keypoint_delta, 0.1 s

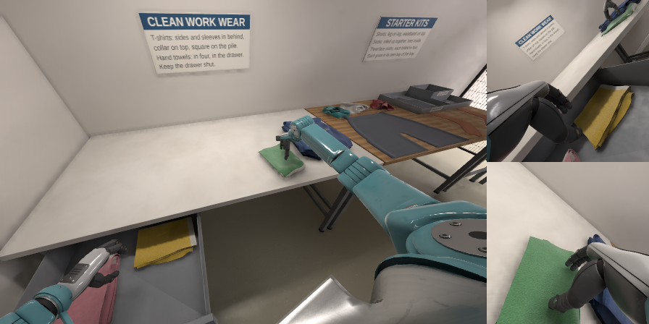R 206 486 656, 0 100 0, -1 0 100, 70, tips 15 5 125, 21 89 125, 4 89 126. L -366 532 174, 1 93 37, -4 37 -93, 40, tips 15 -19 124, 21 -74 125, 4 -75 125. Base. Head -30 40. Camera 1364, 0 64 77, 100 0 0

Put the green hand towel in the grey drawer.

R500503500500500505500500496t500501500i500500500m500500500 L500500500500498504500502496t501500500i500500500m499500500 B500500500
